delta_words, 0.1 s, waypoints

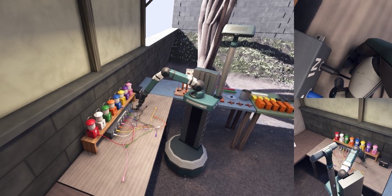R -127 967 1364, -60 67 -44, 22 66 72, 14, tips 18 27 106, 17 67 108, 6 43 74. Base. Camera 1752, 1 51 86, 100 -2 0

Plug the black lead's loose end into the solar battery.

R right 15 up 12 away 3 tipaway 0 open 1t500500500i500500500m500500500 B500500500
